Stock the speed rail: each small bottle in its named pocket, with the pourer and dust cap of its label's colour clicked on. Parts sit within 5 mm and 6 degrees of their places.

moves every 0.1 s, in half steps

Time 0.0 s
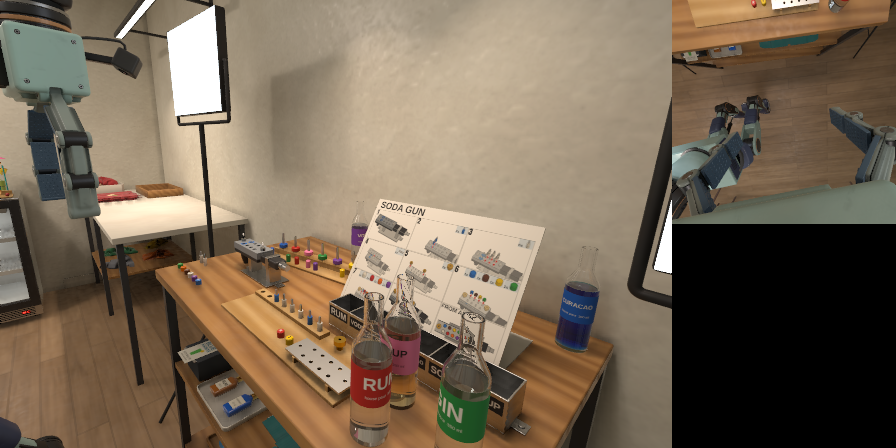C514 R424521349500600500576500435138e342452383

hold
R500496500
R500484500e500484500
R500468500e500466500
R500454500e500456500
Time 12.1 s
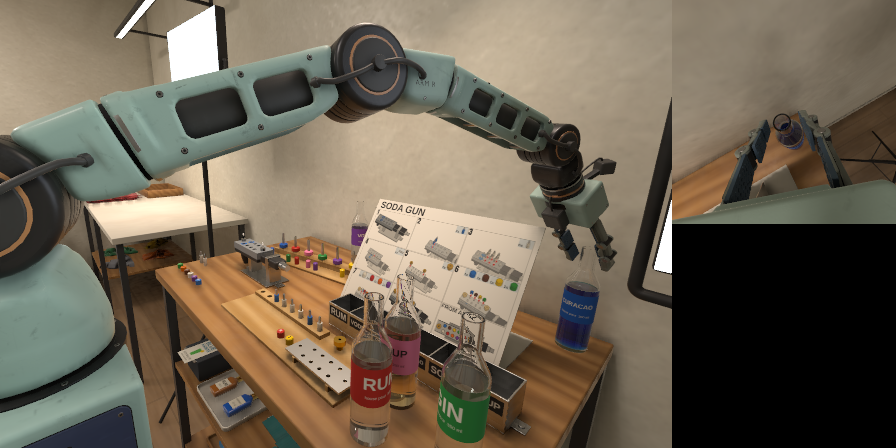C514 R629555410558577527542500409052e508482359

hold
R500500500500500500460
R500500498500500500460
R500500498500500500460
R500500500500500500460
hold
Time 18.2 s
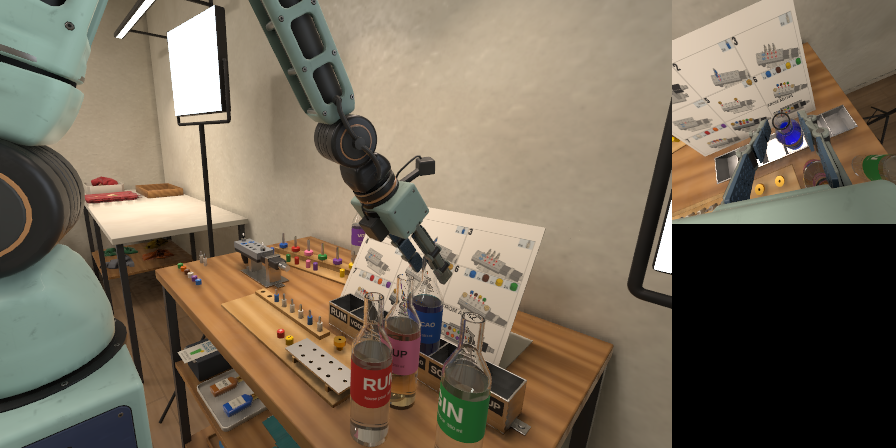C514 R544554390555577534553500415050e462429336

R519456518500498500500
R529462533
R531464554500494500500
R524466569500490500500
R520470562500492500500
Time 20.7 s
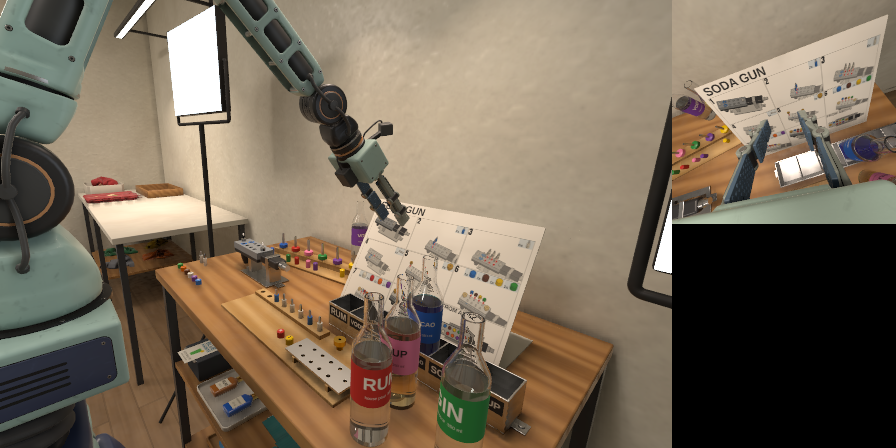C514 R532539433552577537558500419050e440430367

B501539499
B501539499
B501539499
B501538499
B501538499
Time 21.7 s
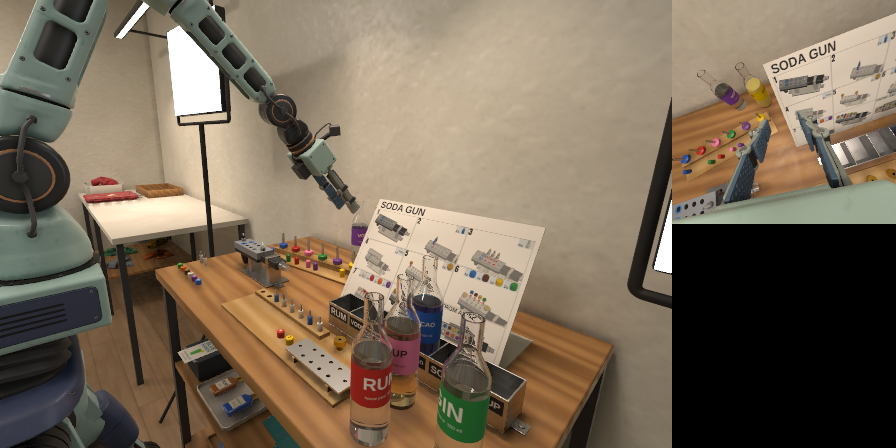C514 R509539462553577537558500418050e415430398

B501527499
B501524499
B501522500
B500518500
B500514500
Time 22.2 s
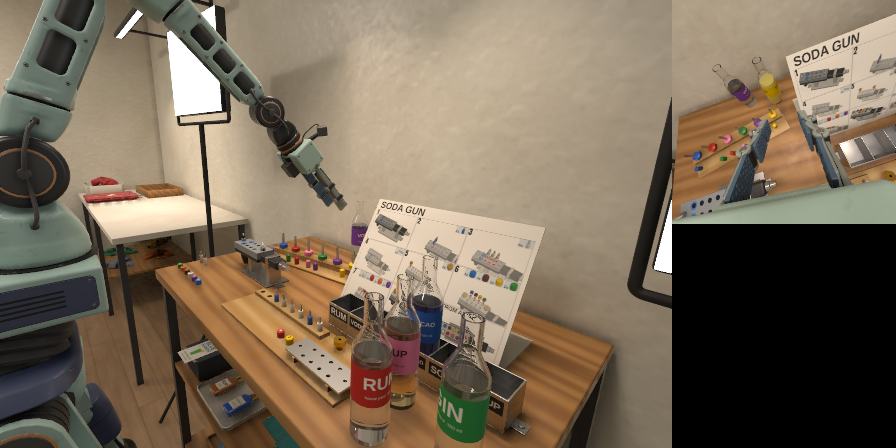C514 R500539472553577537557500418050e407430408

B500511499
B501508499
hold
hold
hold
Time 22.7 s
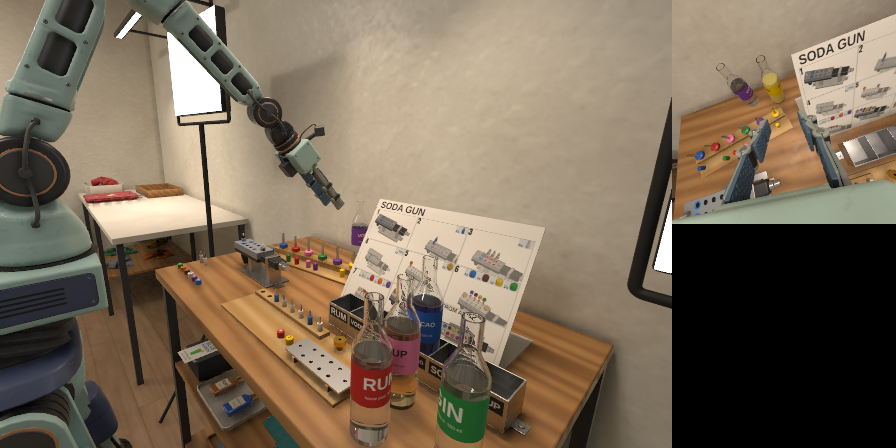C514 R499539474553577537557500418050e405430410

hold
hold
hold
R501500504
R508500524500498500500
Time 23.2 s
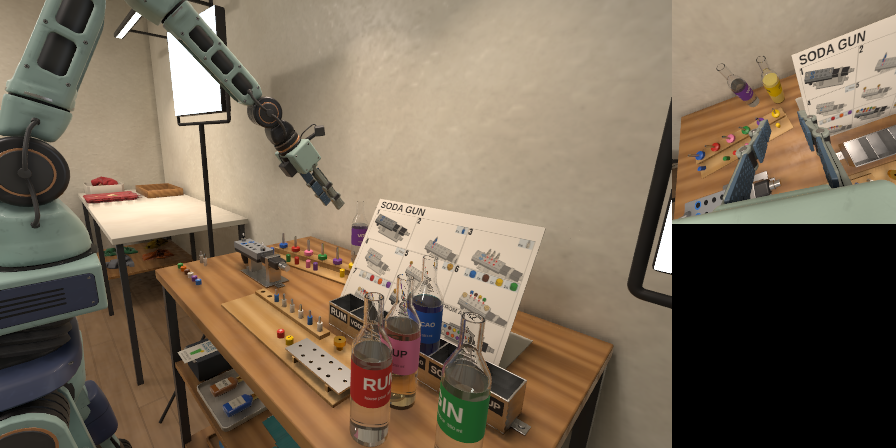C514 R499539475552577537558500418050e406430410

R517500545500494502500
R530502569498492502500
R535502586498492502503
R535502597500490502500
R536500595500492502500
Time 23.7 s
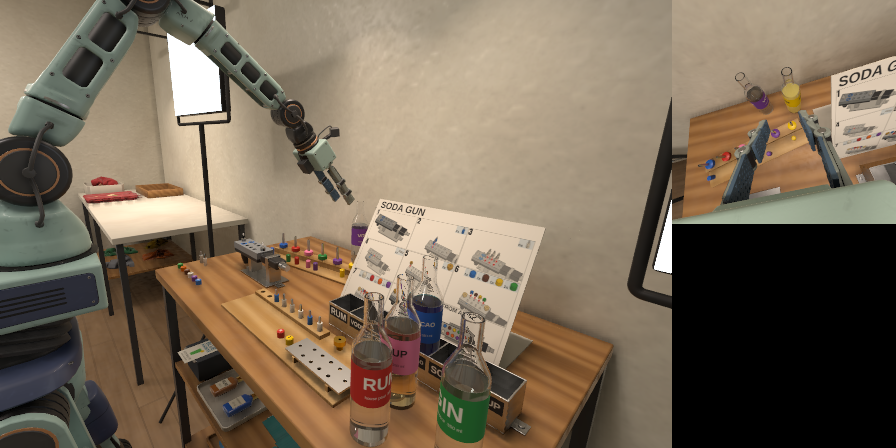C514 R508540496548578540564500423053e414437421

R538500591500492502500
R536500595498492502500
R538500595498492502500
R538500593500492500500
R536500593500494500500
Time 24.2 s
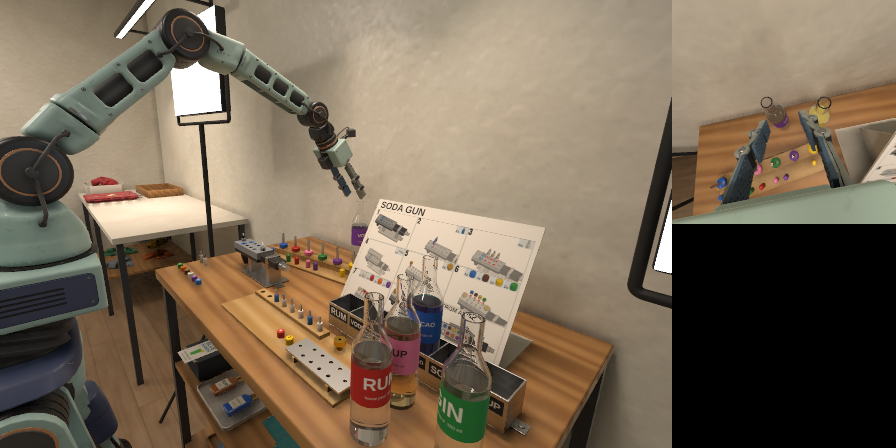C514 R518540521543581541569500428053e424452437

R534502590500494500500
R530502578500494500500
R526500555
R514496528
R505498509
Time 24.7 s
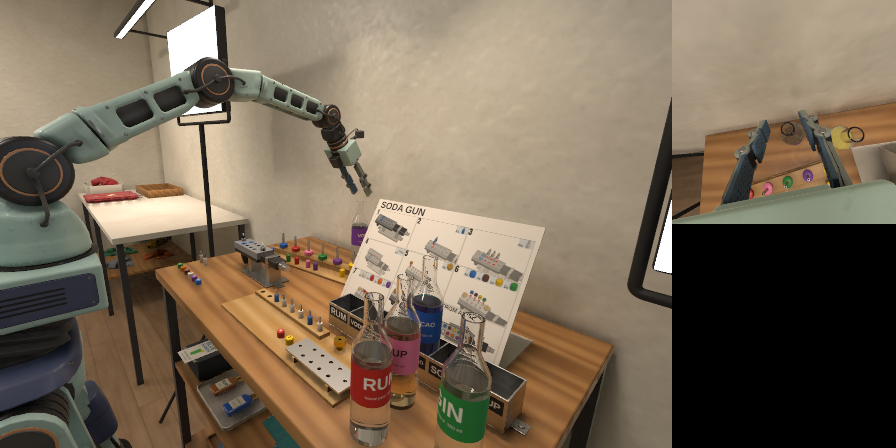C514 R524541536541581541571500430053e432471447

hold
hold
R500520500
R500538500
R500552498
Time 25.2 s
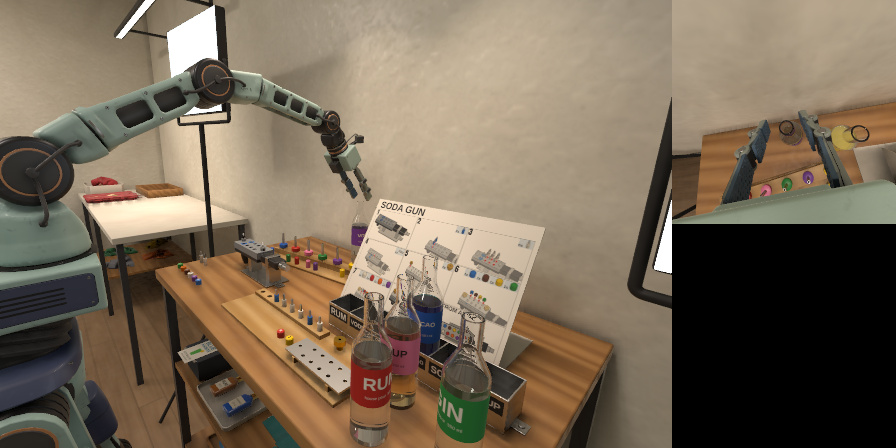C514 R524546536542581542571500430053e432471448

R500552498
R500546500
R500534500
R500520500
hold
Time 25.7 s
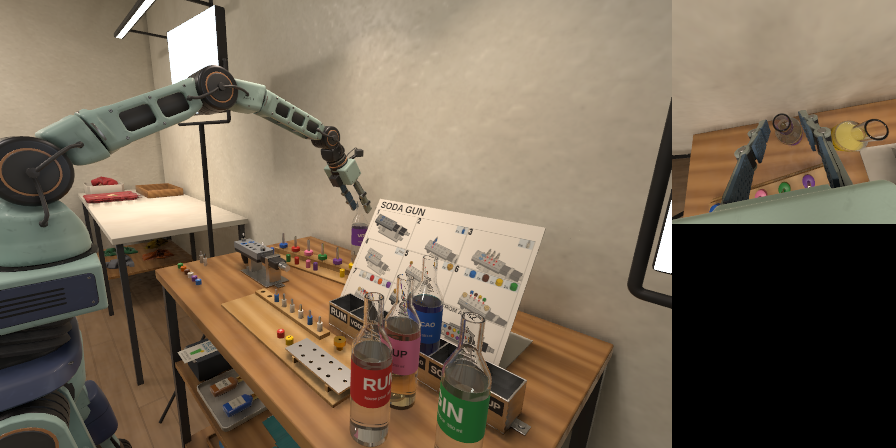C514 R524555536542581542571500430053e433474449

hold
R500498500500500500460
R500498500500500500460
R500500500500500500460
R500500500500500500460
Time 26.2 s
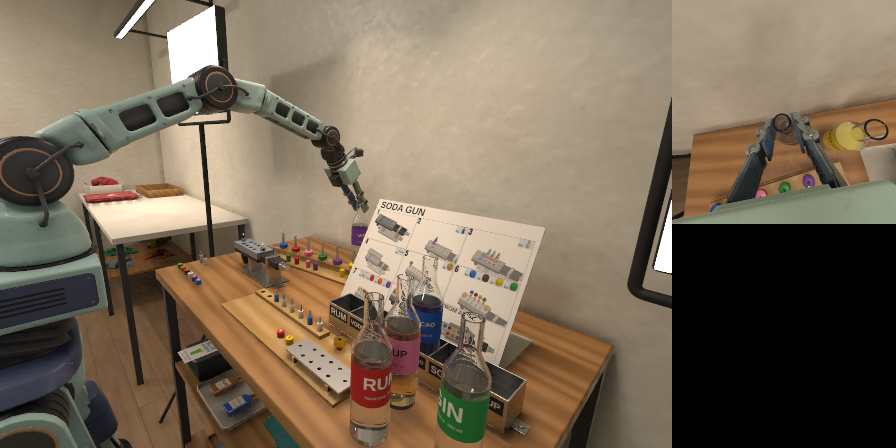C514 R524555536542581542571500430027e433474449

R500500500500500500470
hold
hold
hold
R500476500
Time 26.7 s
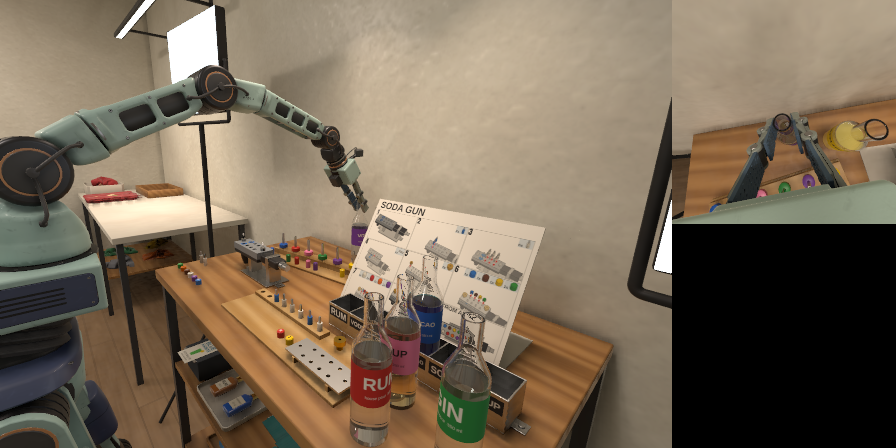C514 R524555536541581542571500430026e433474449

R500448500
R502418500
R499410496
R493416483
R485426465
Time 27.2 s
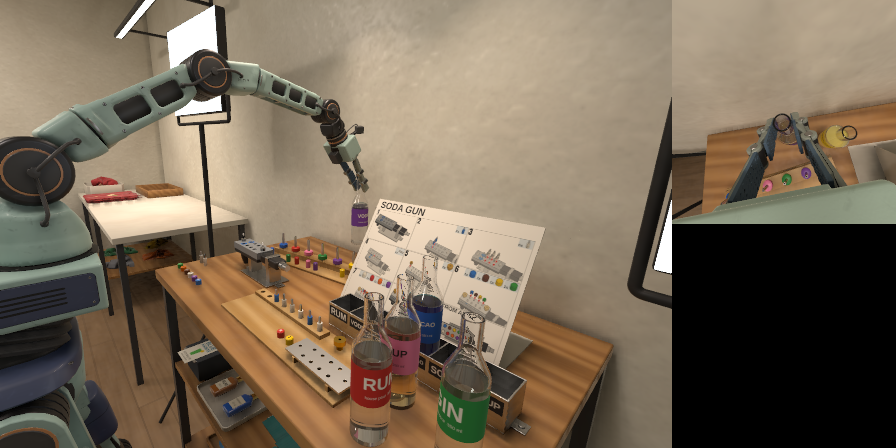C514 R523536534541581542571500430026e431467446

R471444437
R463460413500502500500
R457472398500504502500
R457478398498504502500
R459484398498506502500
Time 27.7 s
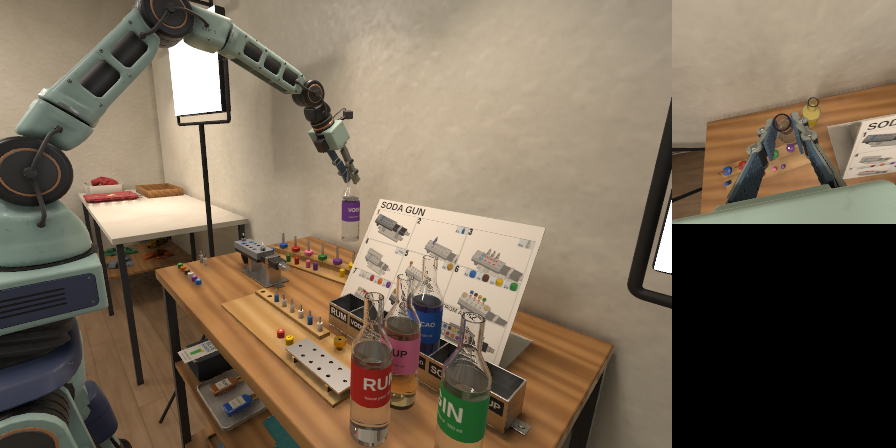C514 R513527510543580541569500428026e420444429

R459488398498506502500
R461488399500506502500
R465490397500508502500
R470494396498510502500
R478496395498510502500
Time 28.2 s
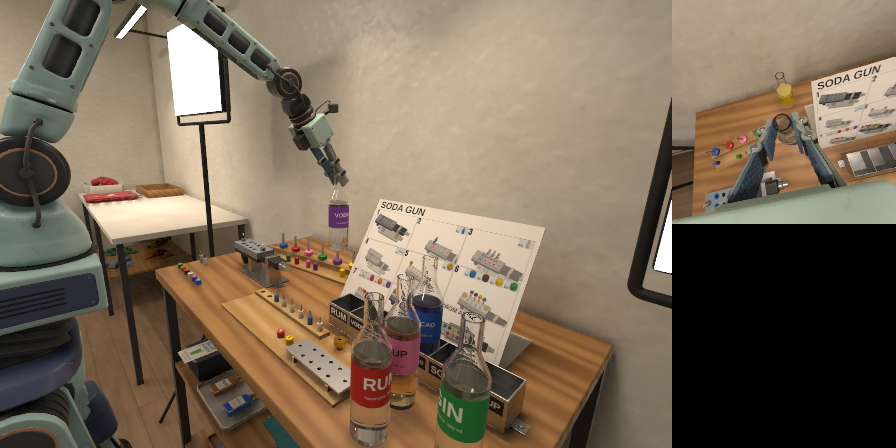C514 R504526484545581538564500423026e407431412

R488498395500512502500
R500500395500514500500
R511506392498516500500
R518508396500518502500
R528512397500518502500
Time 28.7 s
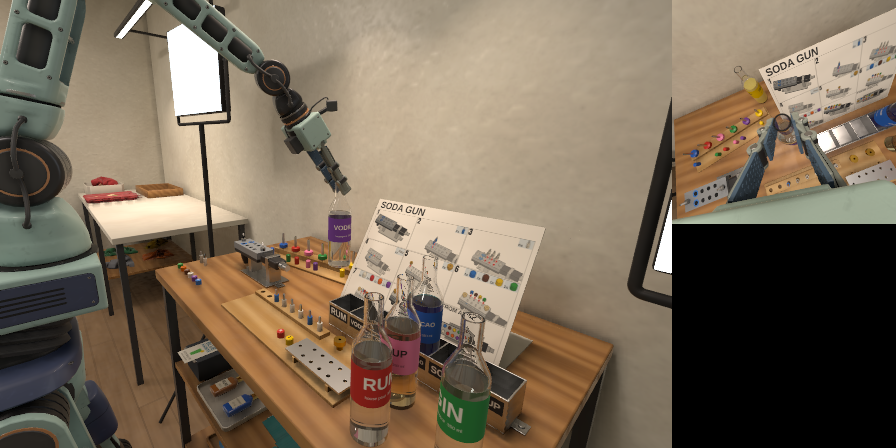C514 R505527453550581531552501414026e401427401

R534514398500520500500
R538516399498520498500
R542520401498520500500
R544522402500520500500
R544522410500518500500
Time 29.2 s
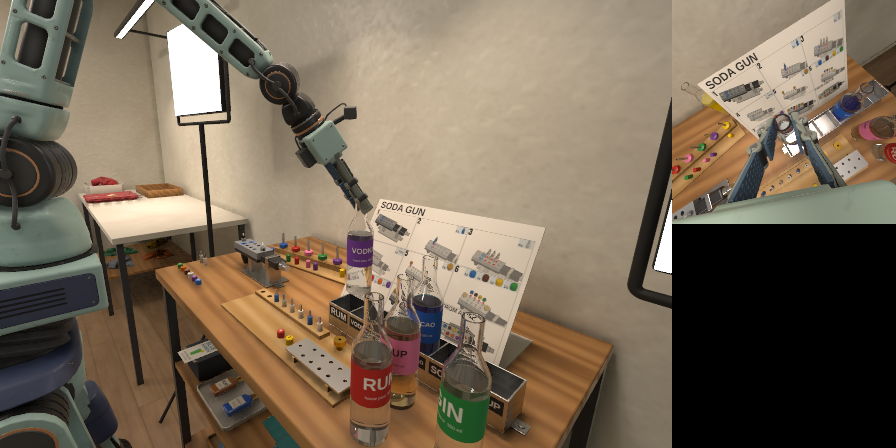C514 R517533426555581521535500406026e405427397

R534516426500514500500
R524512447500510500500
R515504472
R506502487
R501498496500502500500
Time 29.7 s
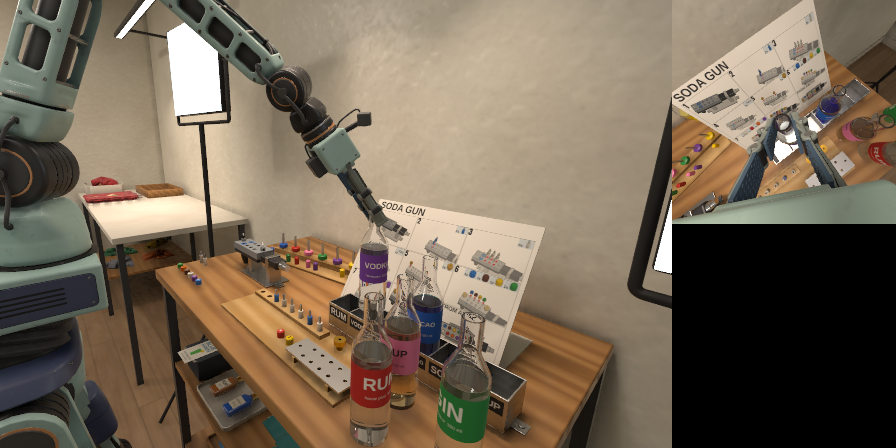C514 R522536416556581518530500405026e411429395

hold
hold
R498496500500500498500
hold
hold
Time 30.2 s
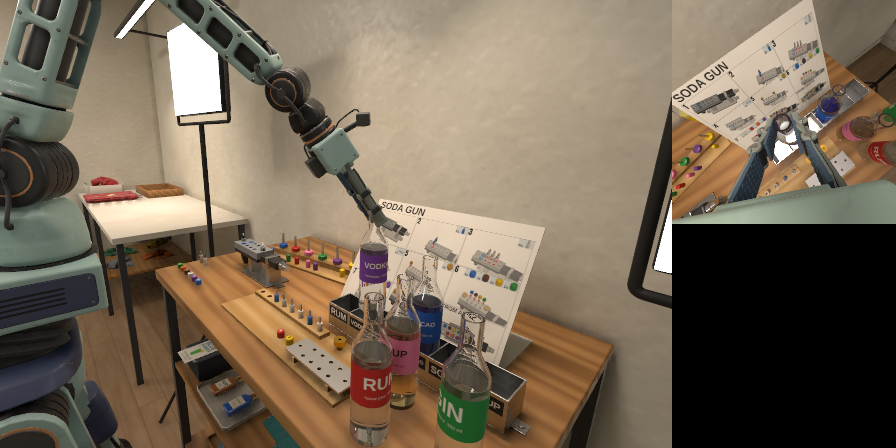C514 R521536416556581517529500404026e410429395

R500496500
hold
R498504500
R496516497
R496528497
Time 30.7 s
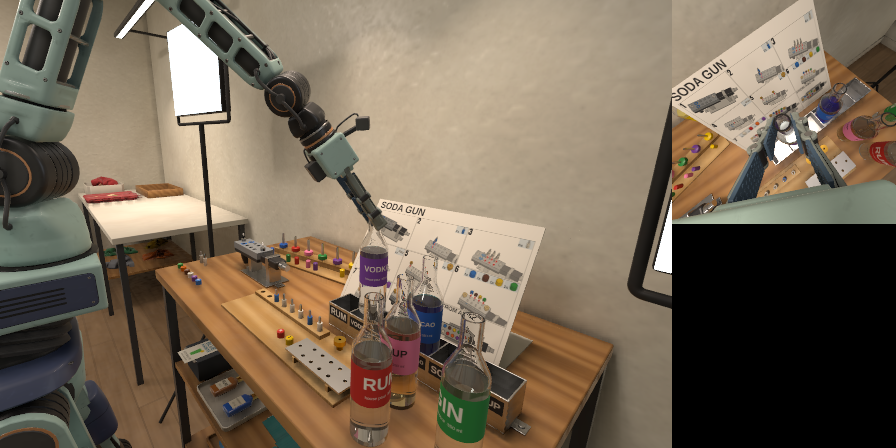C514 R521539416556581517529500404026e411429395

R498536498
R498546500
R500554498
R498552498
R498536500
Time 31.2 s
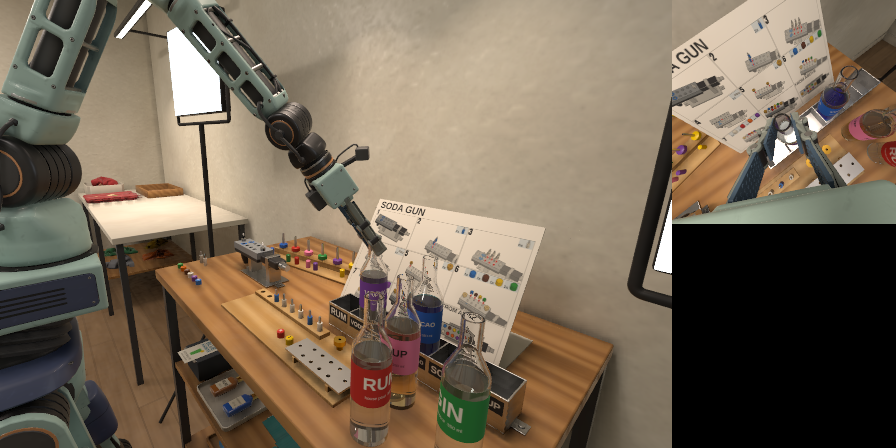C514 R522551415557581517529500404026e420433391

R496520499
hold
hold
hold
R500502502500500500523
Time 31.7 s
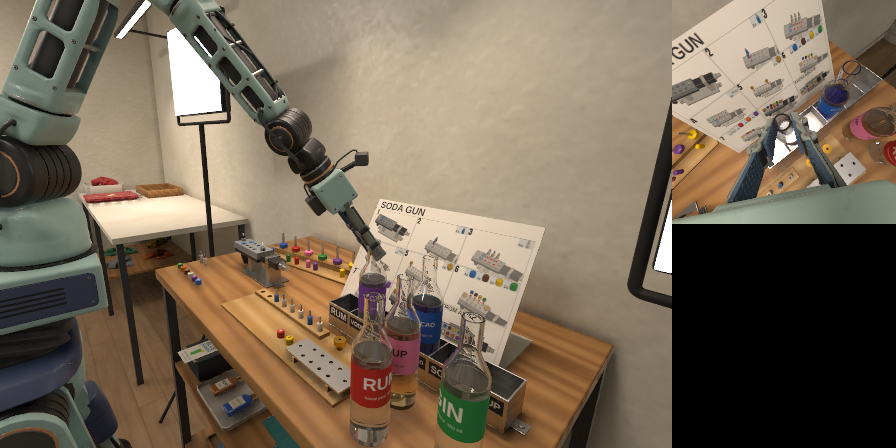C514 R521554415557581517529500404026e422434390

hold
hold
R500502500
hold
hold
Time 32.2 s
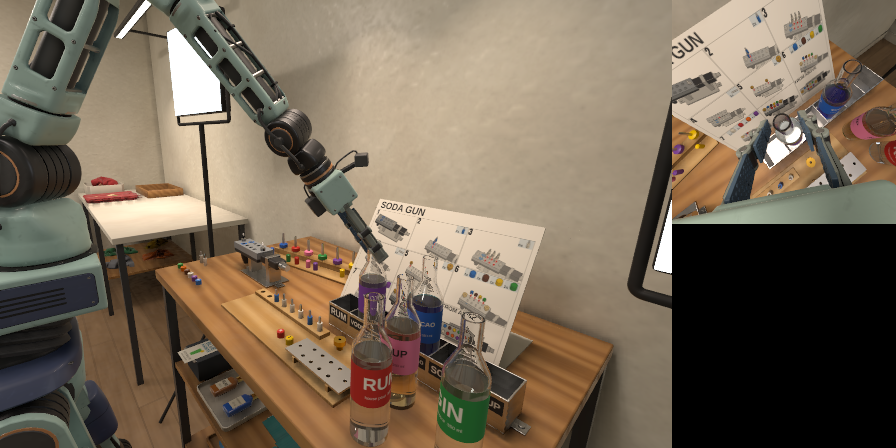C514 R521554416557581517529500404050e422434390

hold
hold
R506478503500500502500
R515458508
R527450522
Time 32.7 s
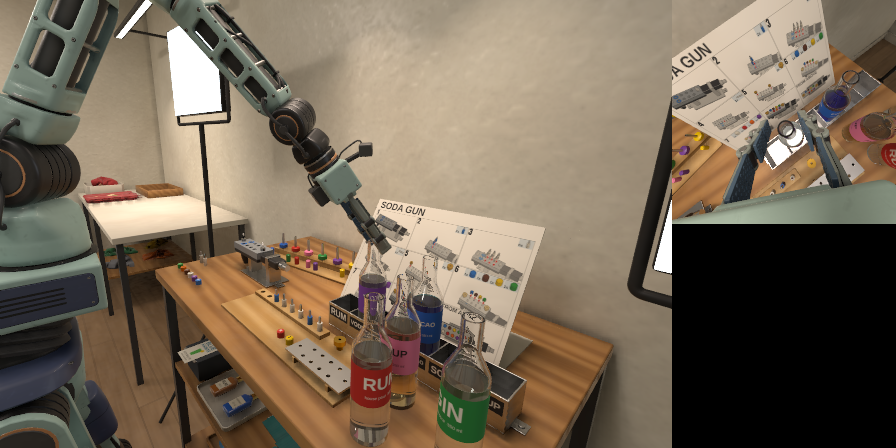C514 R523550416556581517529500404050e420433393

R537456536500496502503
R539458561500492502500
R532460580498490502500
R522460593498490500500
R515460596500488500500e501510547
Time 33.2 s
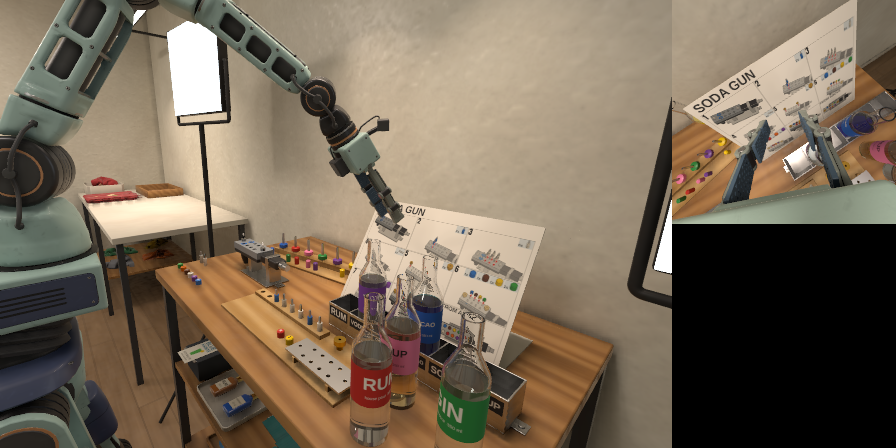C514 R532537436553582521537500407053e420435405

R514464593500488502500
R513466597500488502500
R511472599500488500500
R511474599500488500500
R510478603500488502500
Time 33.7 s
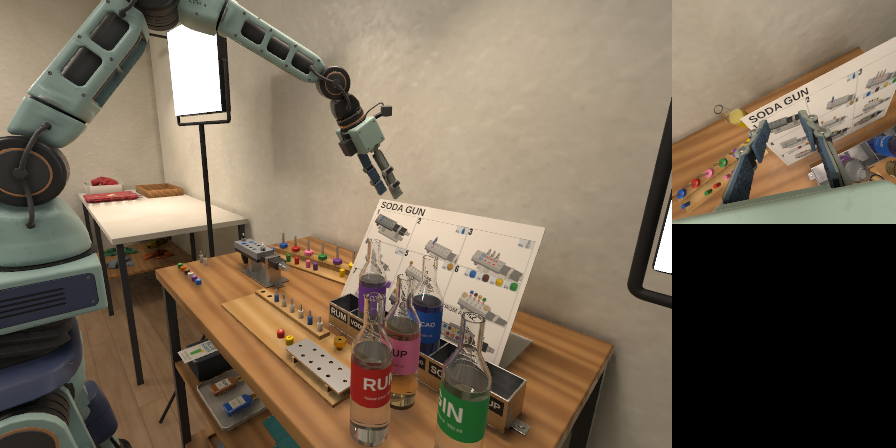C514 R535529463549583526547500412053e422439417

R511486601500488502500
R508496603500488500500
R507506600500490500500
R506518602500490500500
R505528600500490500500
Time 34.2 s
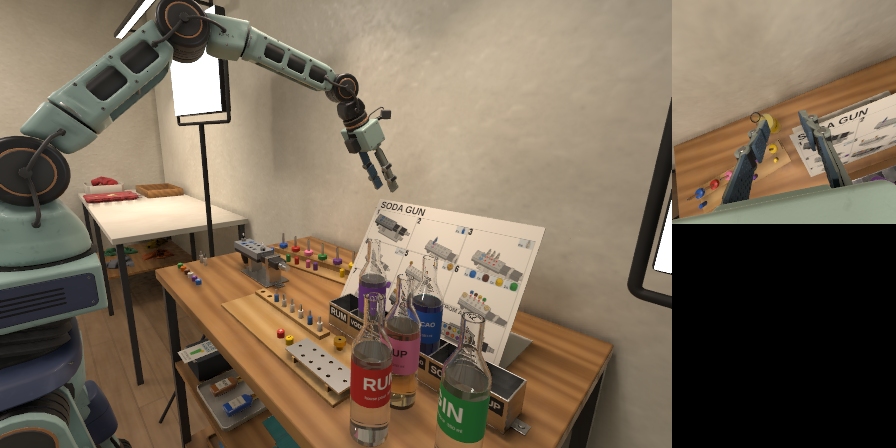C514 R537530490545585530556500417053e429450429

R501540595500490500500
R499544587502492500500
R499540571502494500500
R500532553500496500500
R500516528500496500500
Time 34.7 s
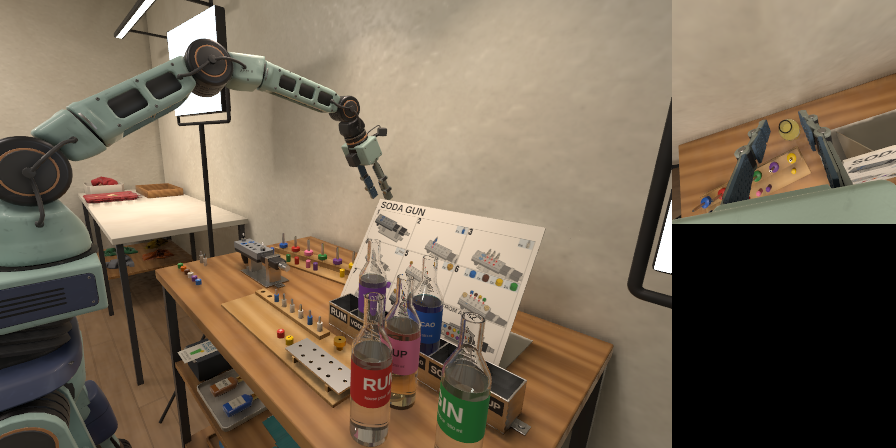C514 R537540510542585532560500420053e435465440

hold
hold
R500500498
R500504500
R500520498
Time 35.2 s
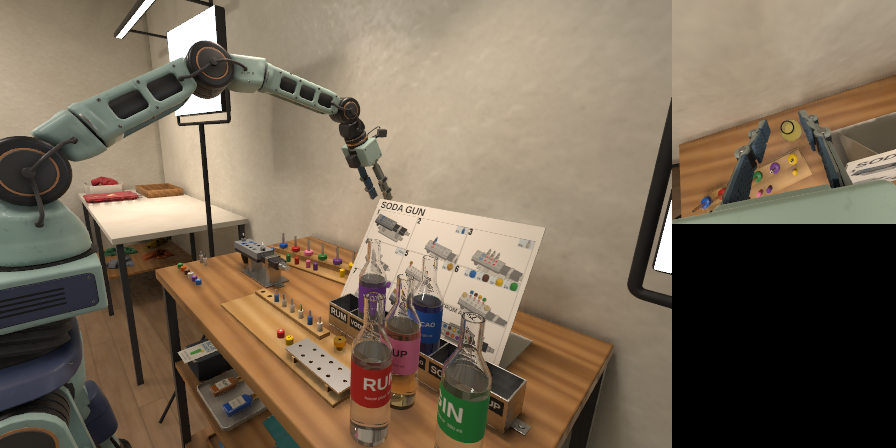C514 R537541510542585532561500421053e435466440

R501538496
R500550498
R500552500
R500544500
R500536500
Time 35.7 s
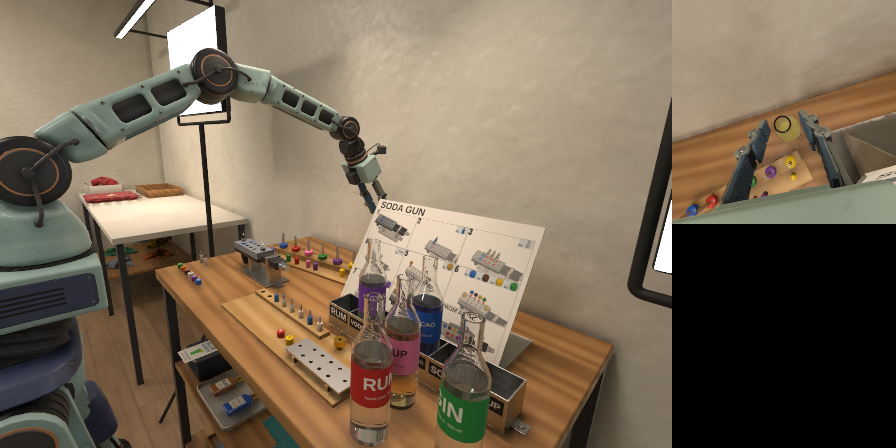C514 R537552509542585532561500421053e437469441

R500520500
hold
hold
R500498500500500500460
R500500500500500500460
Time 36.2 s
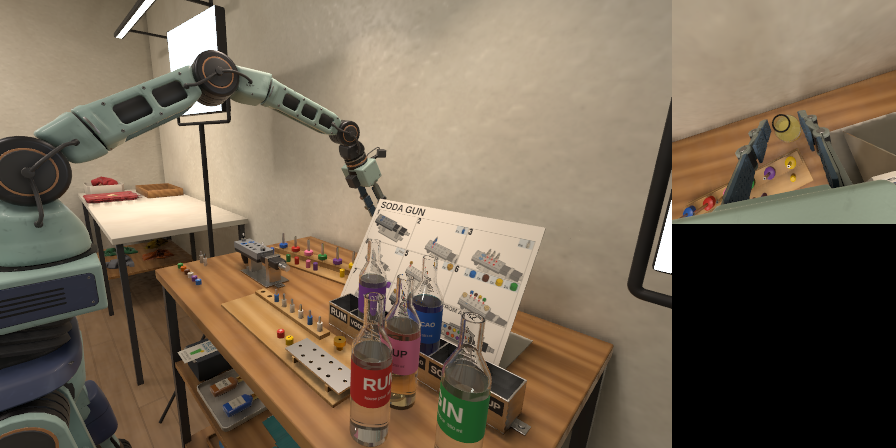C514 R537555509542585532561500421046e437470441

R500500500500500500460
R500500500500500500460
hold
hold
hold
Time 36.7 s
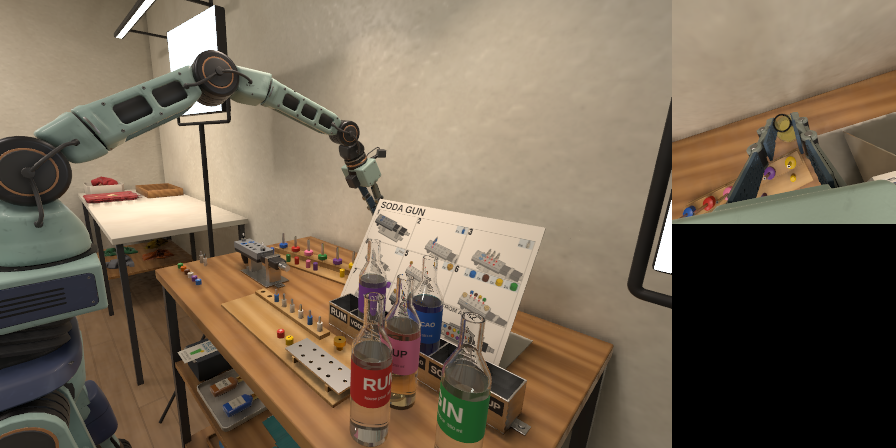C514 R537555509542585532561500421026e437470441

hold
hold
hold
R500474500
R500446500
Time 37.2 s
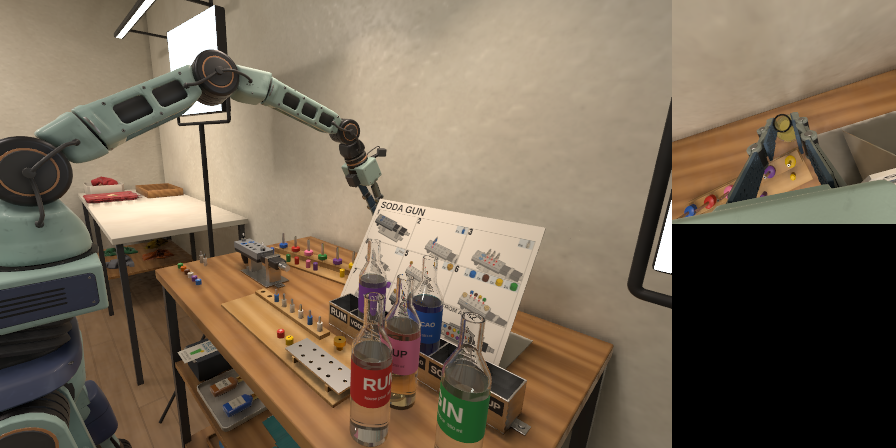C514 R537553509541585532561500421026e437469441

R502416500
R495408495
R478414484
R458424471
R439436452
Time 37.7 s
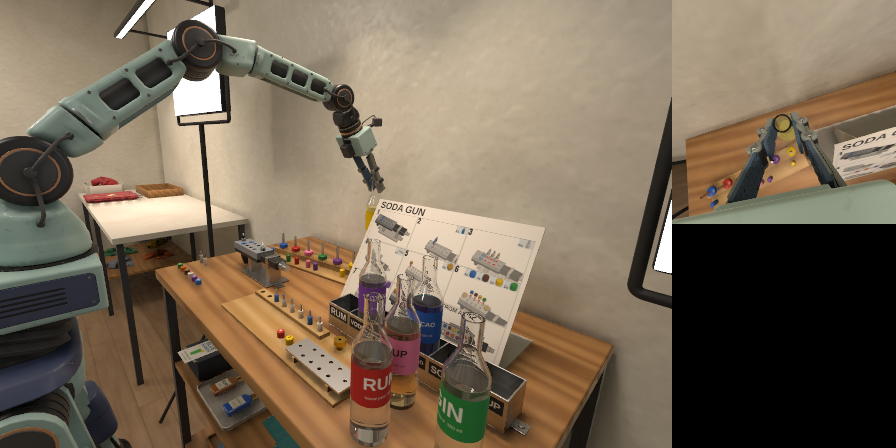C514 R533533506542585532561500421026e430458437

R429446436500502500500
R423458425
R424460419500504502500e425428446
R435464413500506502500e432440445
R449466413498506502500
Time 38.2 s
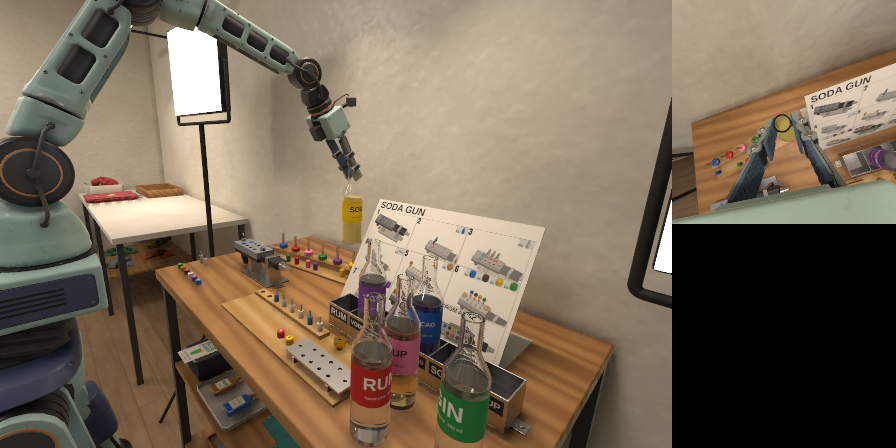C514 R513521484543585531558500419026e411436422

R467472414498508502500
R484474419500512500500
R505478418500514500500
R520480412500516500500
R537482407500518500500
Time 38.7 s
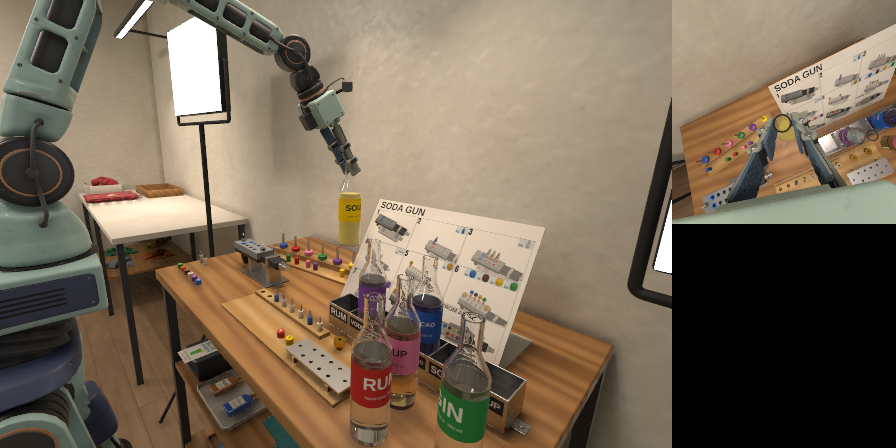C514 R512516461546585526548500412026e403429410

R551482405500520500500
R563484405500522500500
R569492412500520498500
R572494414498520498500
R574496412498520498500
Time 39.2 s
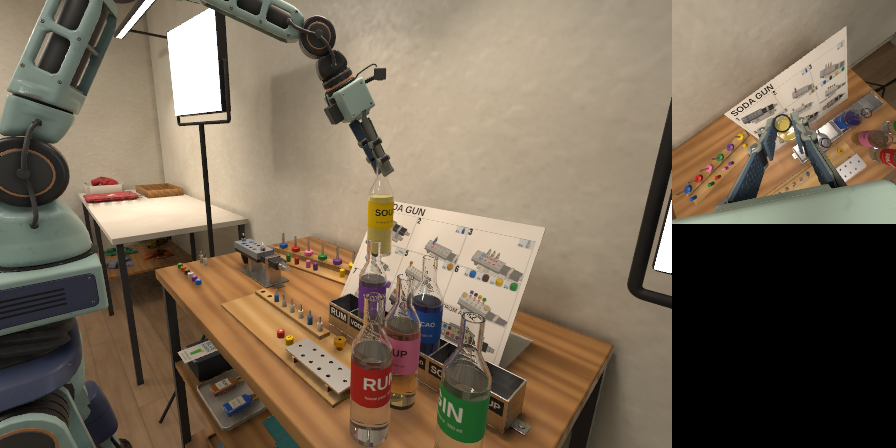C514 R530514437550585516531500405026e410431409

R576498415500518498500
R576502417500518498500
R576504417500518498500
R574508416498518498500
R570512416498516498500
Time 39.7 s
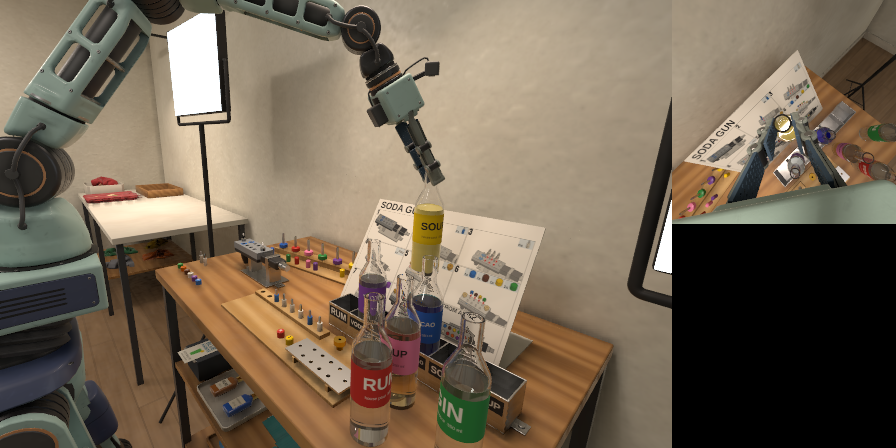C514 R550516414552585508515500401026e426439408

R564516415500514498500
R556522416500514498500
R542528415498514498500
R521534420498514498500
R504542422500514498500
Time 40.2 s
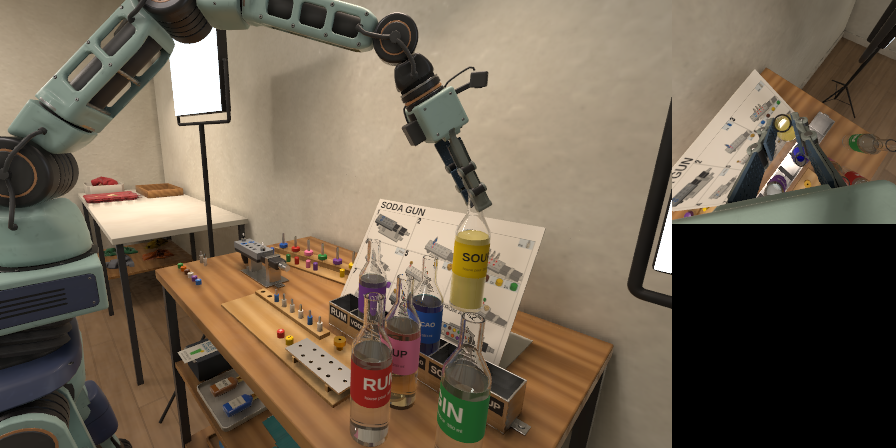C514 R562523393553585502503500400026e438448402

R485546429500512500500
R471546443500510500500e495492493
R466536460500506500500
R468526473500504502500
R478514482500504502500
